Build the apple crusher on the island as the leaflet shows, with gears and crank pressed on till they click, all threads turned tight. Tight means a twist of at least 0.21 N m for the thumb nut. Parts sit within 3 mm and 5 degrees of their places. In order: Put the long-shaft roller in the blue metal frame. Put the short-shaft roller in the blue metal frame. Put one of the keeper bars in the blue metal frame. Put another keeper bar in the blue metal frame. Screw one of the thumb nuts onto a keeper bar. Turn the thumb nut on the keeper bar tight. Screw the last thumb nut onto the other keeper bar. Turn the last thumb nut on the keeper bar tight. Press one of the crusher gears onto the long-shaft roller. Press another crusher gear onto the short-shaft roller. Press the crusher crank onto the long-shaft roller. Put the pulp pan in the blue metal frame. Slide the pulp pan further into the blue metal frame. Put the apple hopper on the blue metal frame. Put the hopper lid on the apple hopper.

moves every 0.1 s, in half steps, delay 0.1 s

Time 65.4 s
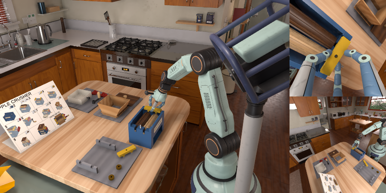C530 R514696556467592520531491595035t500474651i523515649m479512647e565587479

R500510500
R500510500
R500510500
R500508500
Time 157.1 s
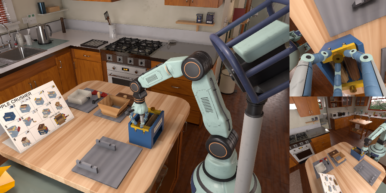C530 R493695513501600501454500589037t500474646i523513646m477513646e554588469

R500500500499382498500
R500500500499382498500
R500500500499382498500
R501500502499380498500
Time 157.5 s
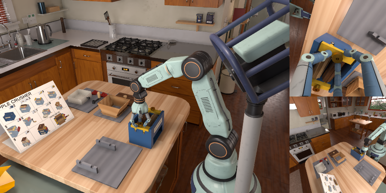C530 R493695513501600500402501521037t500474646i523513646m477513646e554588469

R500500500500382500500
R500500500500382500500
R500500500499382498500
R500500500499382498500
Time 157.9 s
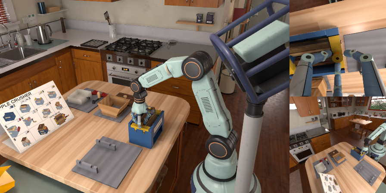C530 R494695513501600500422501438037t500474646i523513646m477513646e554588469

R500500500500380500500
R500500500500380500500
R500500500499382498500
R500500500499380498500
